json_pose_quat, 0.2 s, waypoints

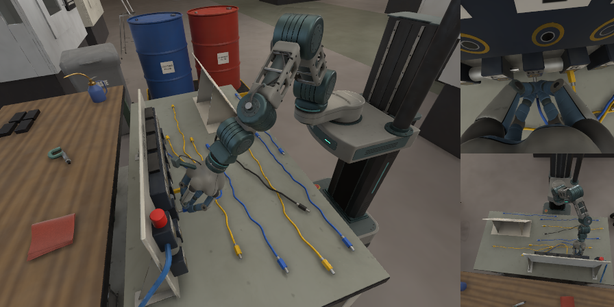R 727 216 100, 58 -5 -81, -64 -65 -41, 0, tips 0 -6 157, 10 0 159, 0 13 160, -16 0 160. Base. Camera 693 653 632, -18 -74 -65, -96 28 -6
{"arm": {"position": [0.727, 0.216, 0.100], "rotation": [0.105, -0.862, 0.405, -0.287], "gripper": 0.000, "thumb": [0.000, -0.006, 0.157], "index": [0.010, 0.000, 0.159], "middle": [0.000, 0.013, 0.160], "ring": [-0.016, 0.000, 0.160]}, "base": [0.000, 0.000, 0.000]}

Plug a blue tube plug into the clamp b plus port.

{"arm": {"position": [0.736, 0.216, 0.100], "rotation": [0.103, -0.859, 0.410, -0.289], "thumb": [0.000, 0.021, 0.139], "index": [-0.032, 0.000, 0.124], "middle": [0.000, -0.031, 0.125], "ring": [0.029, 0.000, 0.126]}}
